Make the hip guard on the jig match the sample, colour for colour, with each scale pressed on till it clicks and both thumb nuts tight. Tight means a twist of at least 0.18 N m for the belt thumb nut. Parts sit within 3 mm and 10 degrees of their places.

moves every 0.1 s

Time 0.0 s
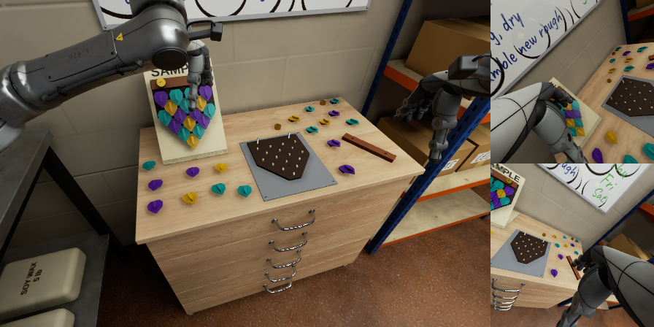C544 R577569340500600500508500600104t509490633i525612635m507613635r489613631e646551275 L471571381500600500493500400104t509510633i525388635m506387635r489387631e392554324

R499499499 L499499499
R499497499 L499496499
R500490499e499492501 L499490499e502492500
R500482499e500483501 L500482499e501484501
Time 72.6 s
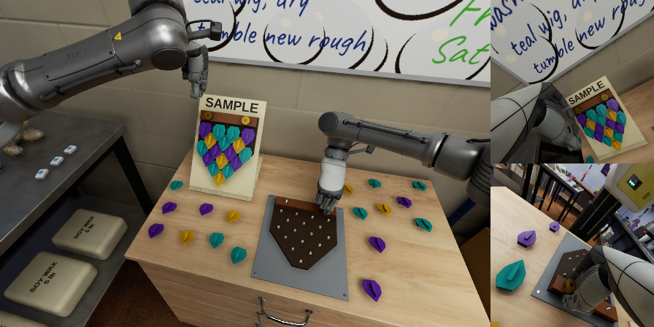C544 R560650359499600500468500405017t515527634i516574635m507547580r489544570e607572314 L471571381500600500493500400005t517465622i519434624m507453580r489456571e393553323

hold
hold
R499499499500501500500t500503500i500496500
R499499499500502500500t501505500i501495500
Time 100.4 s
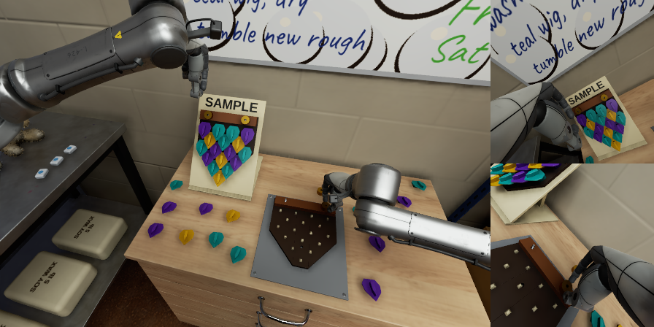C544 R560649360500600499487501599009t516533634i517569635m507548568r489546560e634593280 L471571381500600500493500400005t517465622i519434624m507453580r489456571e392553324

Rt501510498
R498499500500498500500t500504499i500498500
R497499501501496499500t500499500i500499500
R497499501501494499500i500501500
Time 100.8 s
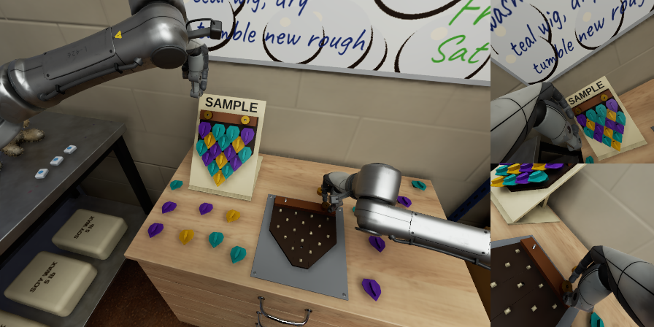C544 R560649360500600500483500599011t515531634i517569635m507548568r489546560e634592280 L471571381500600500493500400005t517465622i519434624m507453580r489456571e392553324

R497499500500490500500t500500499
R498499499500481501500t500501500i500502500
R499498499500470500500t500500499i500502500
R500498499500464500500i500501500
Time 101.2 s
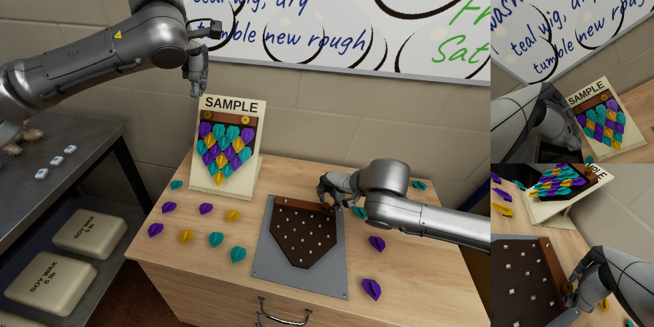C544 R559649360501600499450501586014t515530634i517571635m507548568r489546560e637586280 L471570381500600500493500400005t517465622i519434624m507453580r489456571e392553324

R501498499500462501500
R501499500500462501500
R500499500500463501500m500500501r500500501
R500498499500474501500
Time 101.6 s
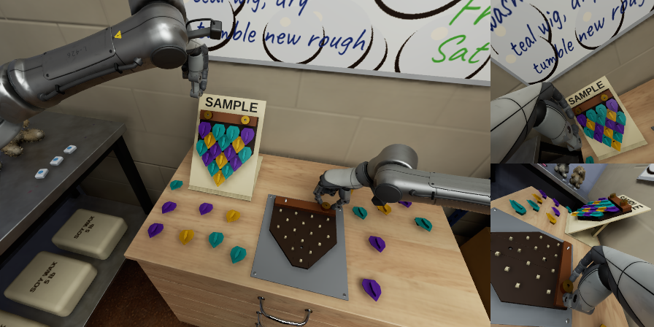C544 R560649360501600501412500548014t515530633i517571635m507548568r489546561e637569287 L471571381500600500493500400005t517465622i519434624m507453580r489456571e392553324

hold
R499498498499497500500
hold
Ri500499500
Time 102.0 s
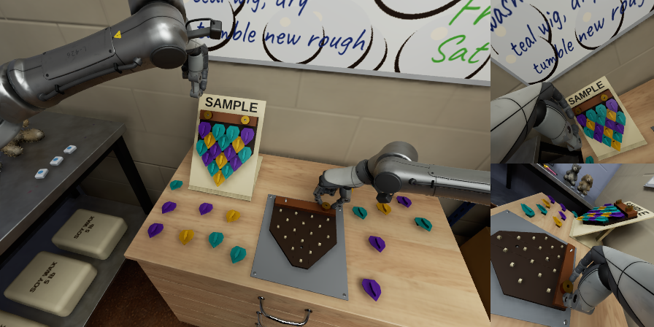C544 R560649360500600500410500543014t515530633i517571635m507548568r489546561e637567289 L471570381500600500493500400005t517465622i519434624m507453580r489456571e392553324

hold
hold
R500499497500490500500t500500501i499500501m500499512r500497510
R499498495501480500500t500503501i499498501
R498497497501486500500t501507501i500501500
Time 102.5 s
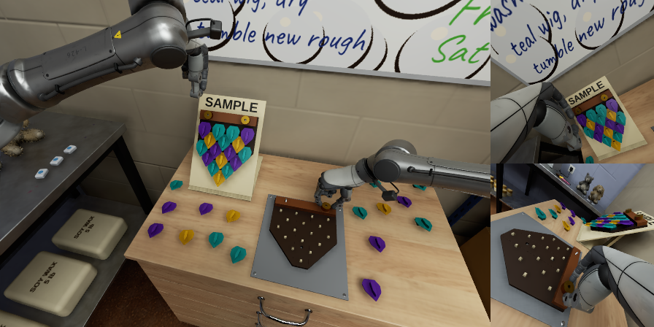C544 R559648359500600501404500526012t515531634i516571636m507547579r489543570e635566290 L471571381500600500493500400005t517465622i519434624m507453580r489456571e392553324

R499498498500496500500t501504500
Rt500501499i501496499
R500499498499503500500t501511496i502482496m500500498r500500499
R500499499500509500500t502520493i503476493m500500496r500500497e500496501
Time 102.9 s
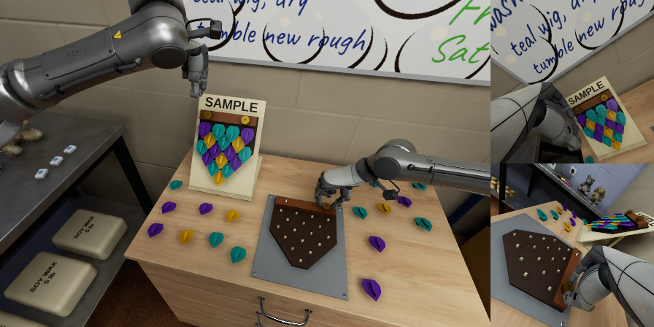C544 R559648359500600500404500529008t516534634i517569635m507547579r489543570e635566291 L471570381500600500493500400005t517465622i519434624m507453580r489456571e392553324

R500499499500515500500t502520493i503479493
R501500499500520500500t501513496i502487496m500500497r500500497
R500502498500522500500t500507498m500500497r500500497
R500502498500522500500t500508498i502491497m500500497r500500497
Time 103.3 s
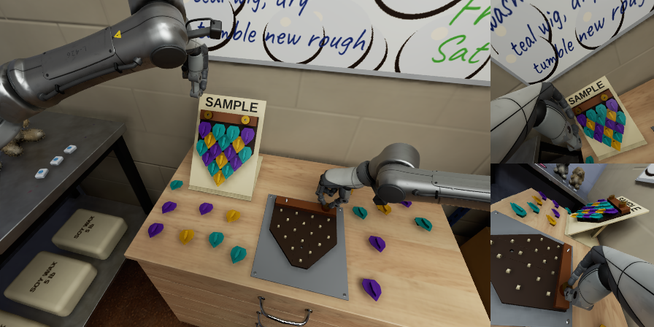C544 R560648359500600500417500555000t517539632i517562634m507548575r489543566e638565287 L471570381500600500493500400005t517465622i519434624m507453580r489456571e392553324

R500502499500521500500t500509497i502489496m500500497r500501498
R500502498500520500500t500510497
R499502498501518500500t500512496i501488495r500501499
R499502498501516500500t501513496i502486495r500501499
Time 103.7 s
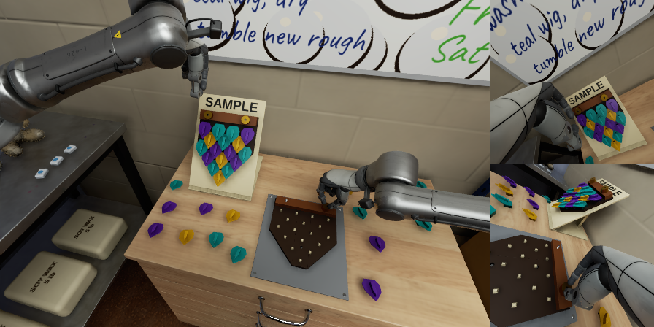C544 R560647359501600500435500576000t517539633i518562634m507548573r489544565e639574283 L471570381500600500493500400005t517465622i519434624m507453580r489456571e392553324

R499502498500513500500t501514495i502486494
R499503498500509500500t501515494i503484494m500500499
R499503498500506500500t501516494i502484493
Rt501517493i502483492r500500499
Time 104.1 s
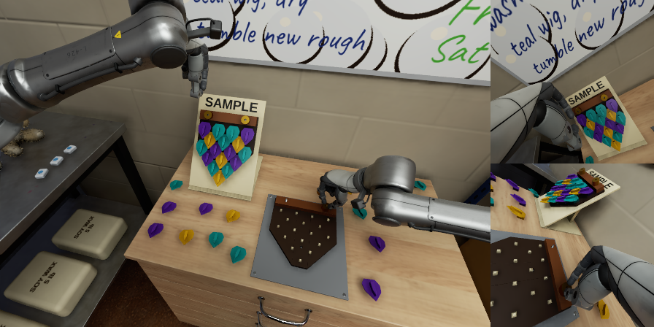C544 R560647359501600500445500584000t517539633i518562634m507548572r489545564e639579281 L471570381500600500493500400005t517465622i519434624m507453580r489456571e392553324

Rt501519493i502482492m500500499
Rt502520492i504481492m500500498r500501498
Rt502521491i504480491
R500499499500500500500t502522491i504479490
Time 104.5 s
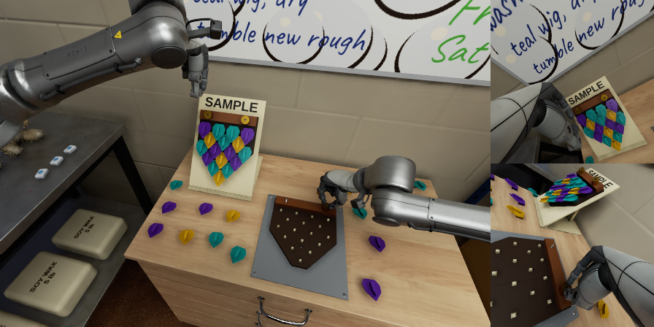C544 R560647360501600500445500584000t517539633i520562634m507548570r489546562e639579281 L471570381500600500493500400005t517465622i519434624m507453580r489456571e392553324

Rt502523490i502478489m500501499r500500499
Rt502524490i502477489m500501498
Rt502524489
Rt502524489r500501499
Rt502524489
Rt502524489
Rt502524489
Rt502524490
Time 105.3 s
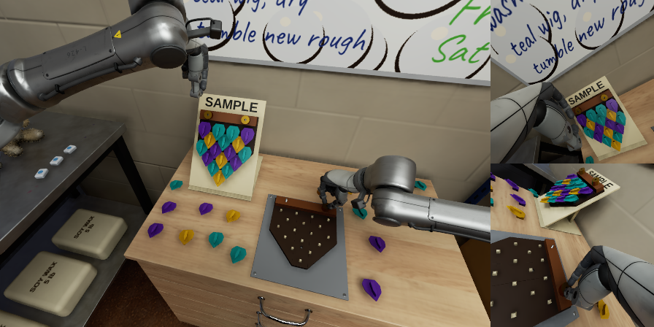C544 R560647359501600500445500583000t517539633i517561634m507549568r489547561e639579281 L471570381500600500493500400005t517465622i519434624m507453580r489456571e392553324

R499500498500499500500t502520492i504480491m500500501r500499501
R499502498500498500500t499506497i501494497m500498504r500498505
R499503497499498500500t498492501i498508501m499499507r500497507
Rt498488502i497513502m499498509r500499506
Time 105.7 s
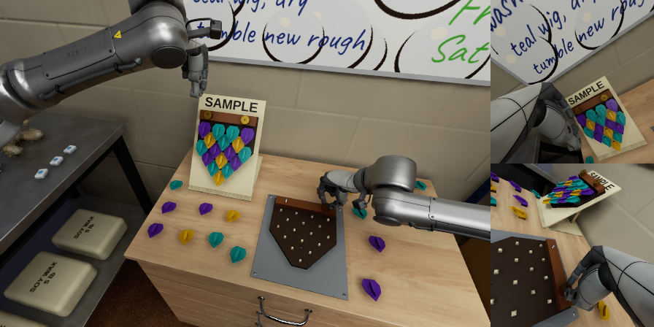C544 R559648359500600500443500582001t517538632i518563633m507547573r489544566e639578281 L471570381500600500493500400005t517465622i519434624m507453580r489456571e392553324

Rt497486502i497514502m499500508r500499506
R500502499500500500500t498487501i498515502
R500500500t500496500i499506500r500499503
Rt500501500i500499500m500500501
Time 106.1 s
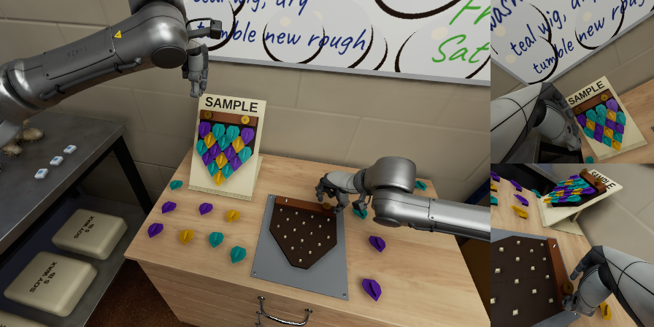C544 R560648359500600500443500582021t514525634i516578635m506547580r489543571e639578281 L471570381500600500493500400005t517465622i519434624m507453580r489456571e392553324

hold
Ri500497500
Rt500501500
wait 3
R499499499
hold
R499499500
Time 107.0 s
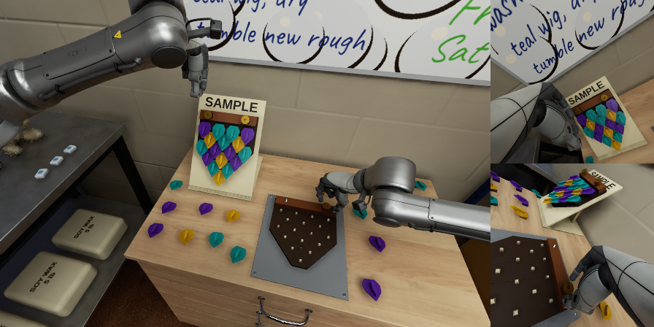C544 R560648359500600500443500582018t515527634i516575636m506547580r489543571e639578281 L471570381500600500493500400005t517465622i519434624m507453580r489456571e392553324

hold
R499499499
hold
R500499498500503500500t500502500i500498500
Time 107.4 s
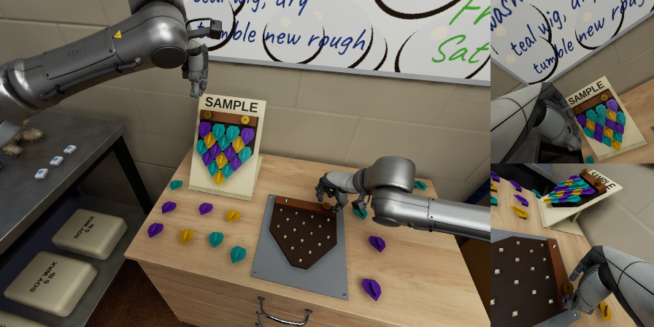C544 R559648359500600500443500582018t515527634i516575636m506547580r489543571e639578281 L471570381500600500493500400005t517465622i519434624m507453580r489456571e392553324

R500499498500515500500t501505500i500494500
R500499497500523500500t501509500i500491500
R499499498500517500500t501505500i500494500
Rt501504500i500499500
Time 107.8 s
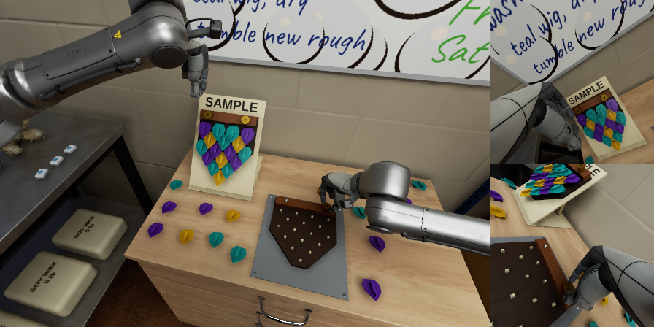C544 R560648359500600500465500594010t516532635i516570636m507547580r489543571e638585280 L471570381500600500493500400005t517465622i519434624m507453580r489456571e392553324

R499499499500502499500t500508498i501489497m500500499
R500499499501502499500t502522492i504476491m500500497r500500497
R500500499501506500500t503532486i506466485
R500500498500510500500t502525490i504475490m500500496r500500497
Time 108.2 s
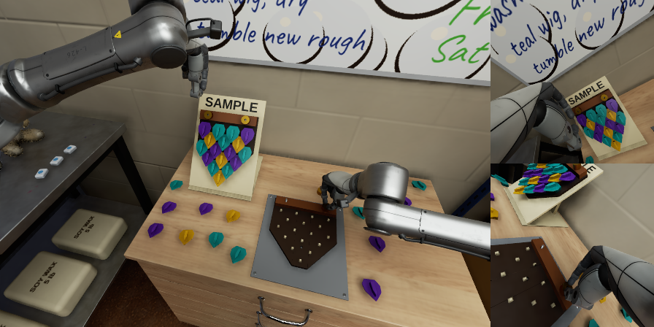C544 R560648359500600501471500596000t517540633i518563634m507547578r489543569e637586279 L471570381500600500493500400005t517465622i519434624m507453580r489456571e392553324

R499501498499512500500t502520492i504478491m500500497r500500497
R499502498499513500500t502521491i505477490m500500497r500500497
R499502498500513500500t502523490m500500497r500500497
R499502497500512500500t502524489i505476488m500500497r500501497
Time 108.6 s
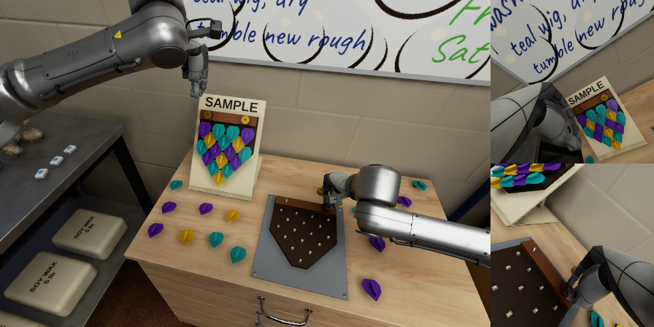C544 R560647359500600501490499599000t517540633i517562634m507547574r489543565e635591280 L471570381500600500493500400005t517465622i519434624m507453580r489456571e392553324

R499502497499509500500t502523490i505477489m500500497r500501497
R499502498499505500500t502520492i504480491m500500497r500501497
Rt501518493i503482492m500500497r500501498
R499502497500502500500t501516494i503484493m500500497r500501498
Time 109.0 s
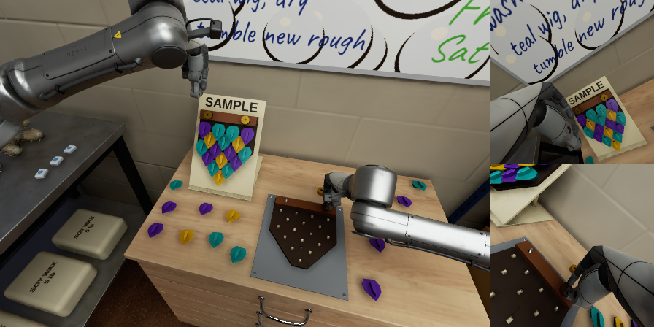C544 R560647359500600501496500600000t517539633i517562634m507547570r489545562e633593281 L471570381500600500493500400005t517465622i519434624m507453580r489456571e392553324

Rt501514495i502485494m500501498r500501499
Rt501513495i503486494m500501498r500502499
R500499499500500500500t500512496i502487495
Rt500512496
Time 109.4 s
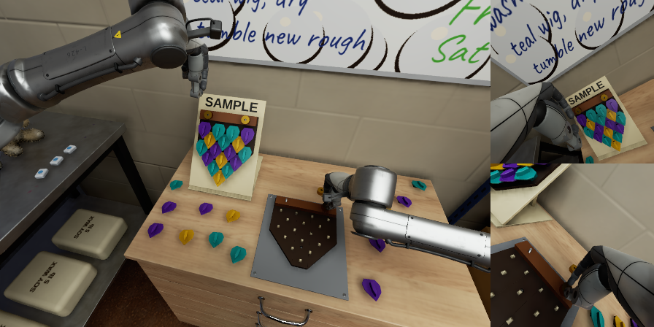C544 R560647359500600501497499600000t517539633i517562634m507548568r489547560e633593280 L471570381500600500493500400005t517465622i519434624m507453580r489456571e392553324

Rt501512496
Rt500513495
Rt500513495
R499501498500498500500t500508497i501492497m500500502r500499502
R499502498499497500500t499497500i500503500m500497505r500499505
R499502498499498500500t498489501i499511501m500499510r500497510
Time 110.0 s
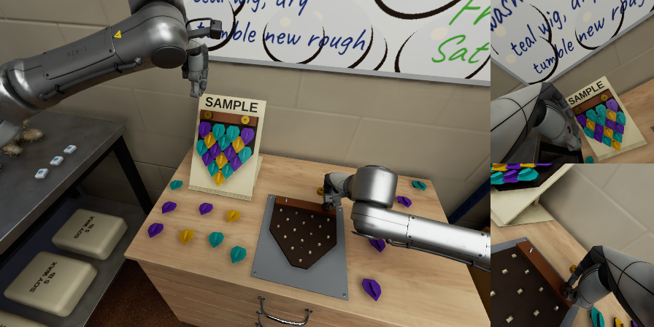C544 R560647359500600500494500600000t517539633i517563634m507547570r489546562e634593281 L471570381500600500493500400005t517465622i519434624m507453580r489456571e392553324

Rt498487501i499512501m500499506r500497507
Rt498485502i499513502m500500504r500499505
Rt499492501i499509501m500500502r500500502
Rt500499500i500502500m500500502
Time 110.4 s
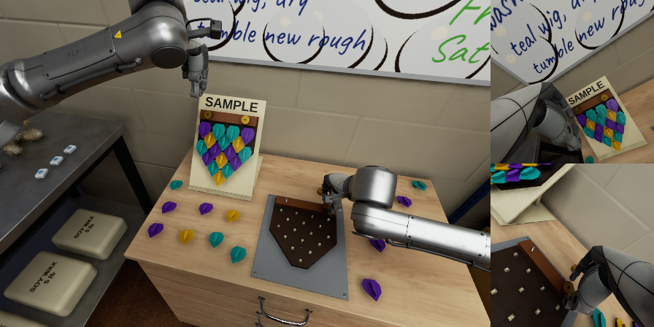C544 R560648359500600500493500600020t514525634i516576636m507546577r489544570e634593280 L471570381500600500493500400005t517465622i519434624m507453580r489456571e392553324

Rt500502500i500498500m500500502
Rm500500502
Rm500501502
hold
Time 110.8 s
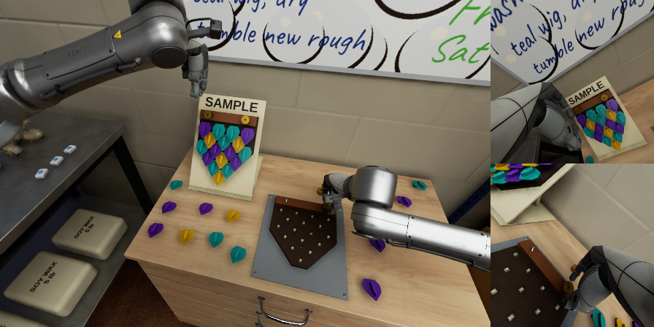C544 R560648359500600500493500600017t515527634i516575636m507547580r489544571e634593280 L471570381500600500493500400005t517465622i519434624m507453580r489456571e392553324

hold
R499499499500490500500
R499499499500478500500
R500499498500466500500
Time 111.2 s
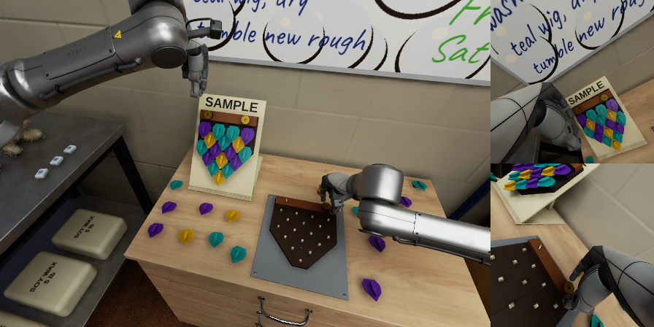C544 R559648358501600500471501596017t515527634i516575636m507547580r489544571e636590280 L471570381500600500493500400005t517465622i519434624m507453580r489456571e392553324

R500498498500457501500
R500497499500455501500
R501497500500458501500
R501497500499460501500
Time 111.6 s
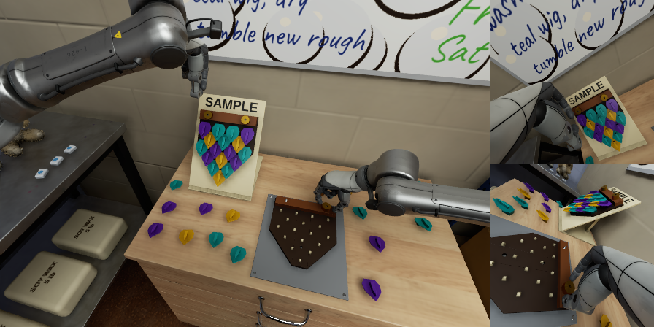C544 R560649358501600500418501558017t515527634i516574636m507547580r489544571e639572284 L471570381500600500493500400005t517465622i519434624m507453580r489456571e392553324

R501497500499462501500
R500496500500462501500e486493521
R498498499499458500500e481517521
R497499497499456501500
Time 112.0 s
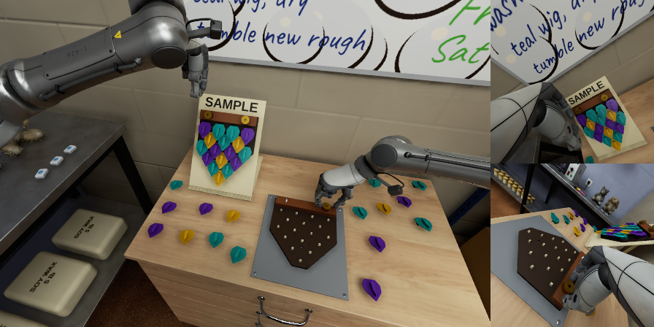C544 R560648358501600501400501501017t515527634i516575636m507547580r489544571e633567293 L471570381500600500493500400005t517465622i519434624m507453580r489456571e392553324

R497498498499471501500
hold
R499499499499498500500
hold
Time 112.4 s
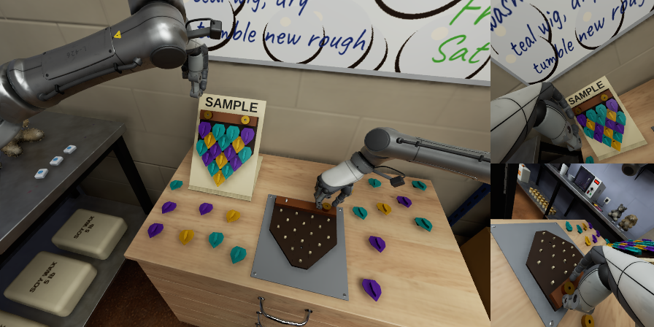C544 R560648358500600501401500483017t515527634i516575636m507547580r489544571e630570297 L471570381500600500493500400005t517465622i519434624m507453580r489456571e392553324

hold
R499499499500501500500t500501500i500498500
R499499498500502500500t501504500i500494500
R499499498500502499500
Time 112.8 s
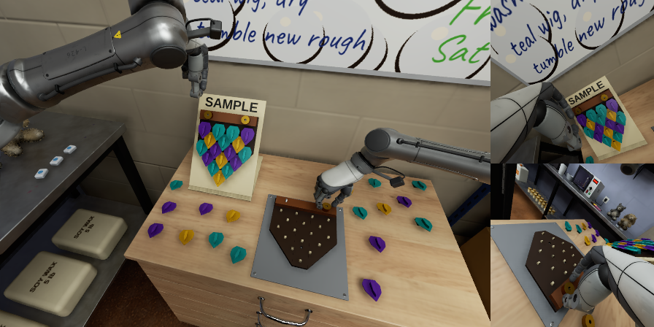C544 R559648358500600500401500485014t515529634i517571636m507547580r489544571e630570296 L471571381500600500493500400005t517465622i519434624m507453580r489456571e392553323

R500499499500502499500t501504500i500495500
R500498499500504500500t501504500
R500499499500508500500t500503499i500495498
R501500499500523500500t500505498i501492497m500500497r500500497e510492490
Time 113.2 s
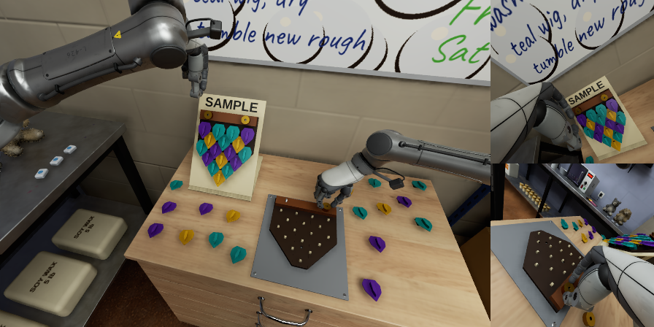C544 R559648358501600500400501496009t516532634i516568635m507547580r489544571e631569295 L471571381500600500493500400005t517465622i519434624m507453580r489456571e392553323

R501500499500538499500t500502499i501494498
R501500499501542500500t500503499i501494499m500500496r500500497
R501500499501540501500t500503500i501493499m500500497r500500497e514511478
R501501499501540500500t499503500m500500497r500500497
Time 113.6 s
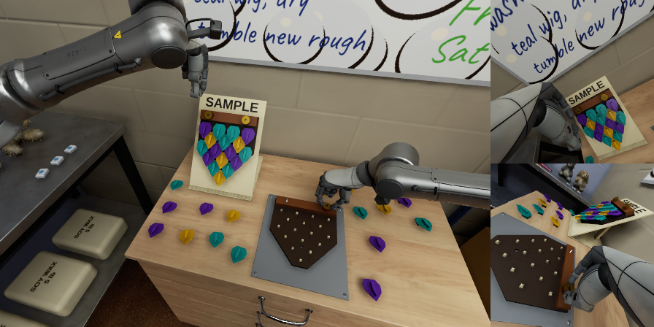C544 R560648358501600499416501555005t516535633i517566635m507547575r489544567e638566288 L471570381500600500493500400005t517465622i519434624m507453580r489456571e393553324

R501502499501542500500m500500497r500500497
R501502499501544500500t500504499i500494498m500500497r500501498
R501503499501547499500t500505499i500494499m500500497r500501498
R502503500501549499500t500505499i500492498m500500497r500501498
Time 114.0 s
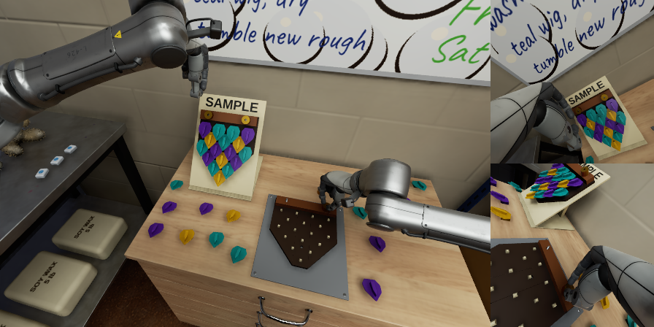C544 R559647359499600499469501595000t517539633i518563635m507548572r489545564e638584280 L471570381500600500493500400005t517465622i519434624m507453580r489456571e393553324

R503503499501549499500t499495502i499504501m500499503r500499503
R503504498500549498500i499505501m500500504r500499506
R502503498500543498500i499506501r500499506
R501503498500524498500i498506501m499500502r500500505e480516513
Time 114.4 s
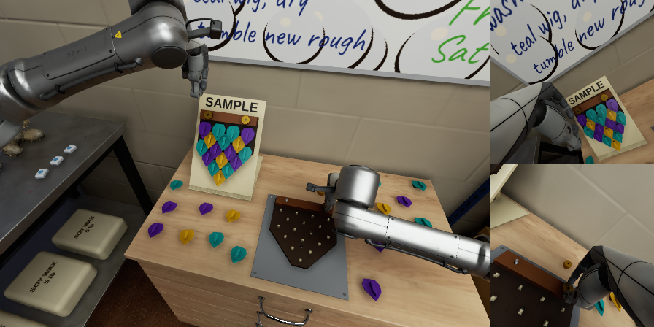C544 R559647359498600501533500594006t516534635i517565635m507547575r489544569e627601283 L471570381500600500493500400005t517465622i519434624m507453580r489456571e393553324

Rm499500502
Ri498506502m500500502
R501499499500500500500m500500502
Rm500500502
